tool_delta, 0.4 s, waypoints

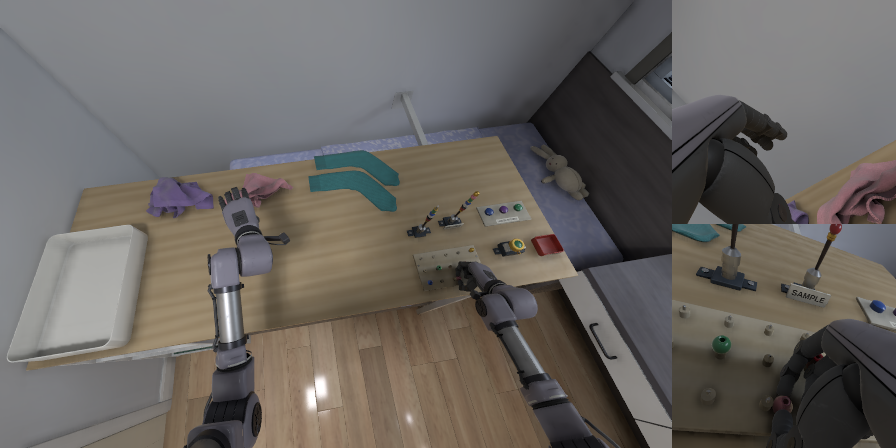R 424 867 204, -25 97 3, 19 2 98, 4, tips 15 32 108, 22 57 110, 5 44 69, -11 40 61, -27 38 56. L -262 655 357, -30 82 49, 31 57 -76, 96, tips 15 12 123, 26 -105 124, 5 -106 125, -16 -106 122, -40 -102 103. Base. Camera 1673, 0 90 43, 100 0 0

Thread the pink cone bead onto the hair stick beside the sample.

R502500493500500500496t501506498i500494497m500500495r500501496l500501497 L500500500 B500500500
